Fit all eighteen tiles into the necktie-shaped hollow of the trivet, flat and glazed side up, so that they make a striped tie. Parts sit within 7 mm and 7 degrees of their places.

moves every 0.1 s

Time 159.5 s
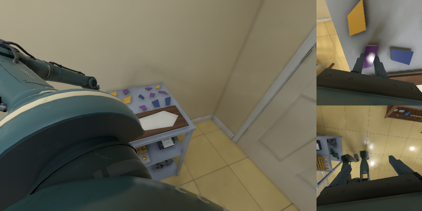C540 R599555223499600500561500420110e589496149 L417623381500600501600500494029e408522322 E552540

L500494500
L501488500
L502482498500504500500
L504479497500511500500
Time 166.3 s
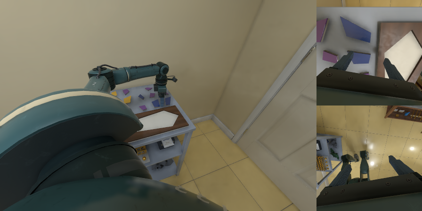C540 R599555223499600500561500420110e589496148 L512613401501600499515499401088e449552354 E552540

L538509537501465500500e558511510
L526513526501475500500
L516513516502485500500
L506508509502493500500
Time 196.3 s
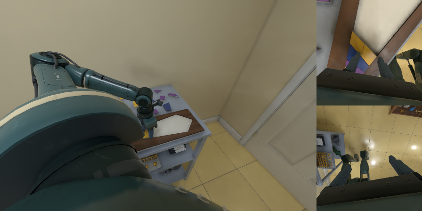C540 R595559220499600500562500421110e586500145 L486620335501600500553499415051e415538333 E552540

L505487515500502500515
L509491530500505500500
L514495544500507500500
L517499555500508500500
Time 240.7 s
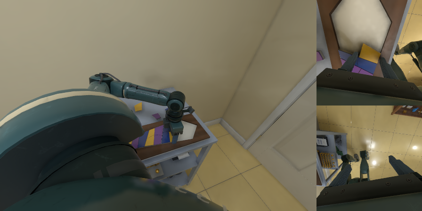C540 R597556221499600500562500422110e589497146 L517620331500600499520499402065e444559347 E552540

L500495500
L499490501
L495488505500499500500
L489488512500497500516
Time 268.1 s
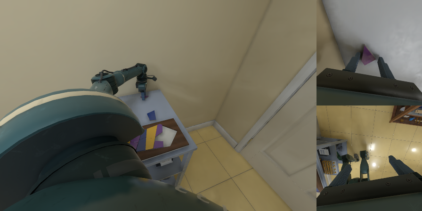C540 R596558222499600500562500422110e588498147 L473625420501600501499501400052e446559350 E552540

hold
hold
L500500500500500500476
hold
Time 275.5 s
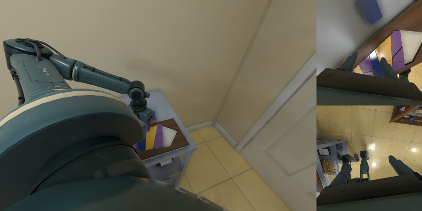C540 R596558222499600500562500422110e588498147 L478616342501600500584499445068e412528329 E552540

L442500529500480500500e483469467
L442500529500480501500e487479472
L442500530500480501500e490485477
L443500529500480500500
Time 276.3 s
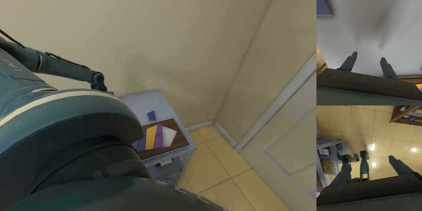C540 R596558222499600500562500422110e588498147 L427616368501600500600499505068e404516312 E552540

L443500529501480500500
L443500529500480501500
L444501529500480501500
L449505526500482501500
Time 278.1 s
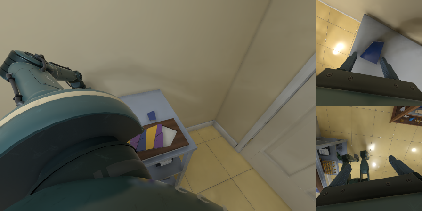C540 R596558222499600500562500422110e588498147 L386624389501600500586500552068e408535326 E552540

L500504500
L500502500
hold
L500500500500500500476
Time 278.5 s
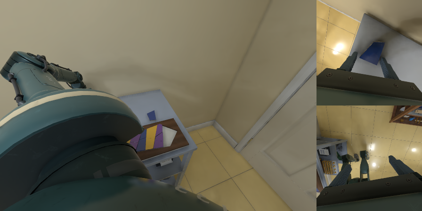C540 R596558222499600500562500422110e588498147 L386626389501600500586499552068e408535326 E552540

L500500500
hold
hold
hold
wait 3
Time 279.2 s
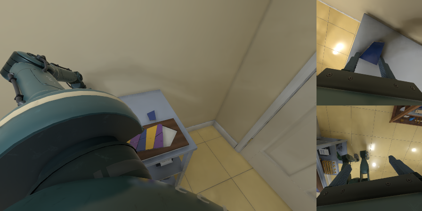C540 R596558222499600500562500422110e588498147 L386626389501600500586499552055e408535326 E552540

L500495500
L501488499500501500500
L506481497500505500500
L514477494500511500500
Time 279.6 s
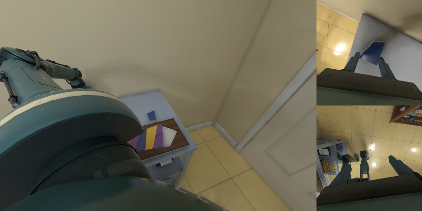C540 R596558222499600500562500422110e588498147 L387621388501600500587499549055e407532324 E552540

L526482488500522500500
L538490483500532500500
L548496479500540499500
L554499476500545499500
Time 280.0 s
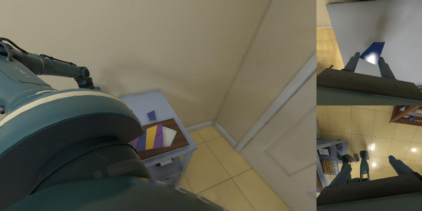C540 R596558222499600499562500422110e588498147 L406616380500600501600500495055e403523316 E552540

L557500475500547499500
L558500475499547500500
L557500475499547500500
L556500475499547499500e500502501
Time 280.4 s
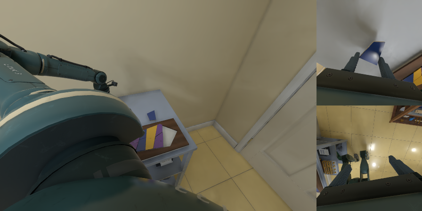C540 R596558222499600499562500422110e588498147 L432615369500600500571500430055e402520312 E552540

L557501474500547499500e501505505
L557501474500547499500e505505511
L557500475499547500500e506510516
L557500475499547500500
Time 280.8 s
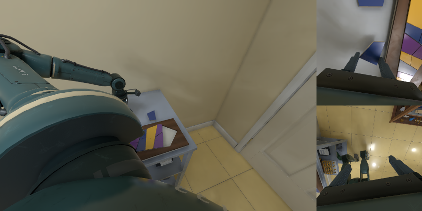C540 R596558222499600499562500422110e588498147 L457616357500600500505500400055e404523317 E552540

L557500475500547499500
L556500475500546499500
L556500475500546500500
L557500475500547500500
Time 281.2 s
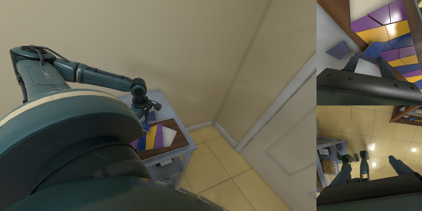C540 R596558222499600500562500422110e588498147 L482616346500600501437501422055e412532330 E552540

L557500475499547500500
L556501476499546500500
L551503478500542499500
L543505481500536499500
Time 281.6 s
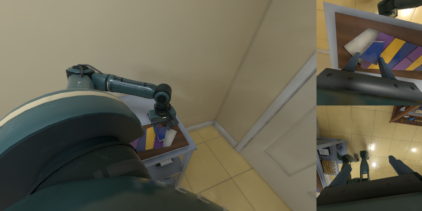C540 R596558222499600500562500422110e588498147 L503616337500600500404500472055e429550344 E552540

L530506486500525500500e532521513
L518506491500515500500
L509504496500507499500
L502502499
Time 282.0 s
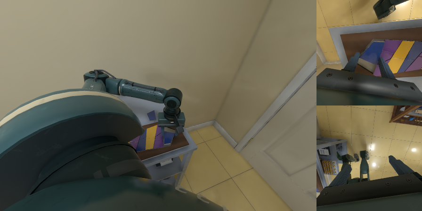C540 R596557222499600500562500422110e588498147 L513618333501600500400501499055e439557348 E552540

hold
hold
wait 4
L500502500
L500503500
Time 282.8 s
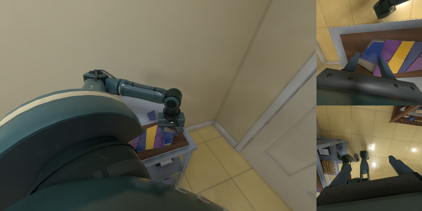C540 R596557222499600500562500422110e588498147 L513619333501600500400501499055e439557348 E552540

L500504500
L500505500
L500505500
L500503499
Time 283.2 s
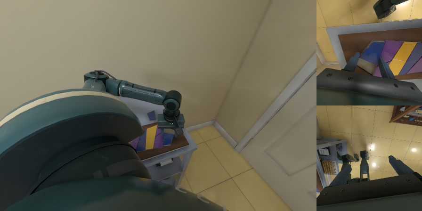C540 R596557222499600500562500422110e588498147 L513621333501600500400501499055e439557348 E552540

L499502498
L498501497
hold
hold
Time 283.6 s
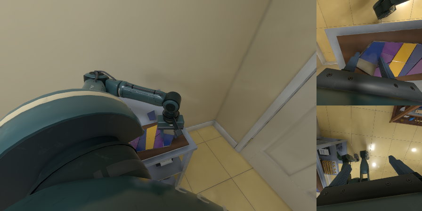C540 R596557222499600500562500422110e588498147 L512621332501600500400501499055e439557347 E552540

hold
L500500500500500500510
L500500500500500500508
hold
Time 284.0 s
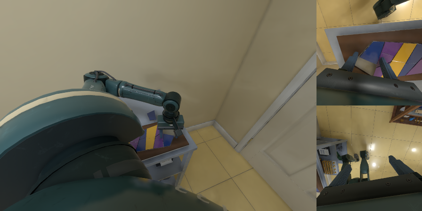C540 R596557222499600500562500422110e588498147 L512621332501600500400501499063e439557348 E552540

hold
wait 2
L500495500
L500490501
L499488504500495500500
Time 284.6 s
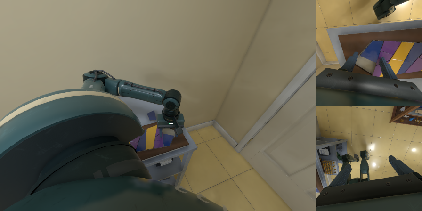C540 R596557222499600500562500422110e588498147 L512619332501600500400501498063e438557348 E552540

L496488507500489500523
L492491513500478500500
L489495520500468500500
L486498525500460500500
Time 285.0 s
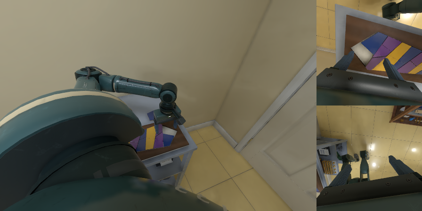C540 R596557222499600500562500422110e588498147 L508615339501600500409501460086e434553346 E552540

L484500528500456500500
L484500529500454500500
L484500529500453500500
L483500529500453500500
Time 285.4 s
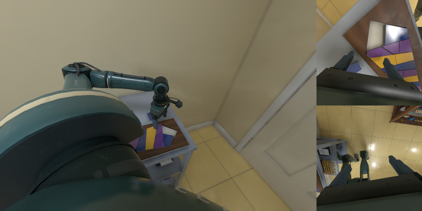C540 R596557222499600500562500422110e588498147 L501615352501600500458500409086e427548343 E552540

L483500530500453500500
L483500529500453500500
L484501528500455500500
L486505526500459500500
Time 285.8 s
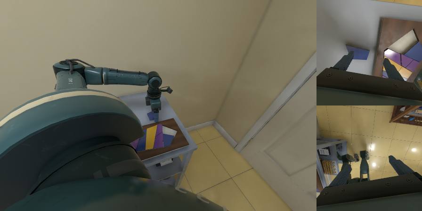C540 R596557222499600500562500422110e588498147 L494616365501600500526500404086e424545341 E552540

L488509522500464500500
L491512515500475500500
L494512509500485501500
L498508505500493500500
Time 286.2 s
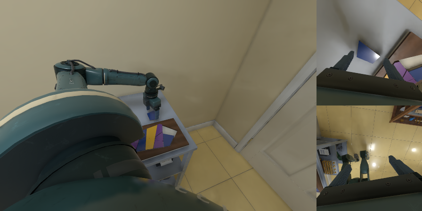C540 R596557222499600500562500422110e588498147 L490621371500600500557499418086e424546341 E552540

hold
hold
hold
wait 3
L500504499
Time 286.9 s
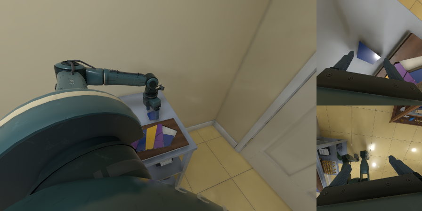C540 R596557222499600500562500422110e588498147 L490621371501600500558499418086e424546341 E552540

L500509499
L500510500
L500508500
L500505500
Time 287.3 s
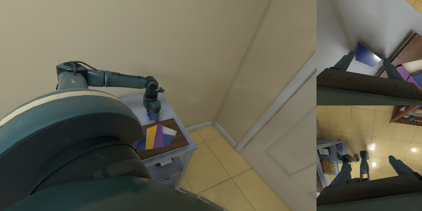C540 R596557222499600500562500422110e588498147 L490625371501600500558499418086e424547341 E552540

hold
hold
L500500500501500500476
hold
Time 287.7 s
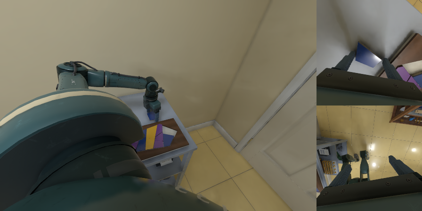C540 R596557222499600500562500422110e588498147 L490625371501600500558500418082e425547341 E552540

hold
hold
hold
hold
L500494500
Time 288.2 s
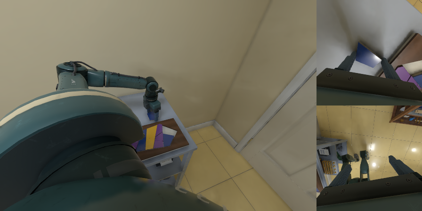C540 R596557222499600500562500422110e588498147 L490625371501600501558500418073e424547341 E552540

L501488499
L504481495500496500500
L509478489500490500500
L517483480500481500500
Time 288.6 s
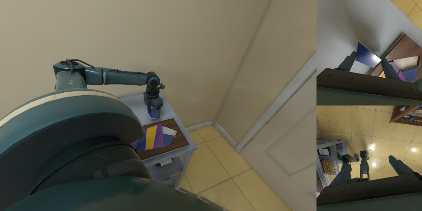C540 R596557222499600500562500422110e588498147 L492618368501600501563500423073e424545341 E552540

L525491471499472500500
L532496463499465500500
L535499459500461500500e524516512
L533503461500462500500
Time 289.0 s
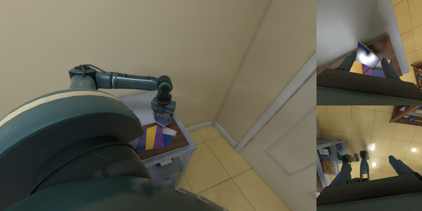C540 R597557222499600500562500422110e588498147 L507616351500600500595500470073e431551345 E552540

L528505467500467500500
L520507476500477500500
L512506486500486499500
L505504493499493499500
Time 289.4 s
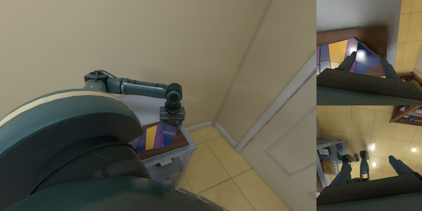C540 R596558222499600500562500422110e588498147 L515618342500600500600500499073e439558348 E552540

hold
hold
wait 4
L500500501
L500501501
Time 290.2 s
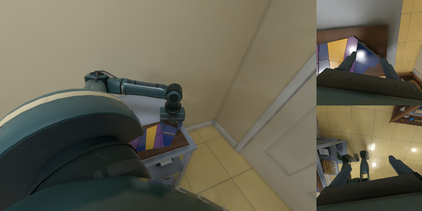C540 R596558222499600500562500422110e588498147 L515619341501600500600499501073e440558348 E552540

L499503501
L499505500
L500505500
L501504500
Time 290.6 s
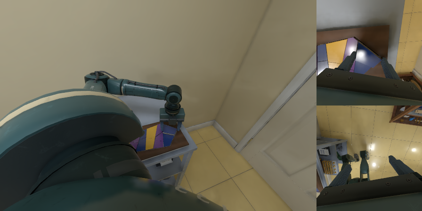C540 R596558222499600500562500422110e588498147 L515620342501600499600499501073e440558348 E552540

L500503500
L499502500
L499501500
hold
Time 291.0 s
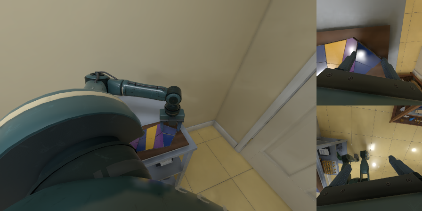C540 R596558222499600500562500422110e588498147 L515621342501600500600499501073e440559348 E552540

L500500499
hold
hold
L500500500500500500510
L500500500500500500508
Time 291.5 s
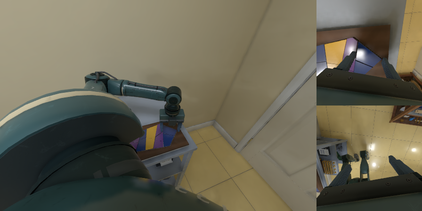C540 R596558222499600500562500422110e588498147 L515622342501600500600499501081e440559348 E552540

hold
hold
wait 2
L500495500
L500488500500500500528
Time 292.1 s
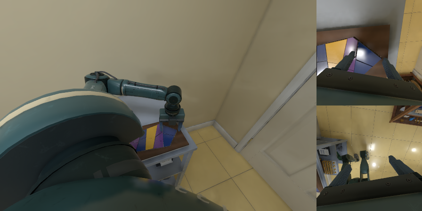C540 R596558222499600500562500422110e588498147 L515620342501600499600499501081e439558348 E552540

L500478500
L500470501
L500465500
L500463500
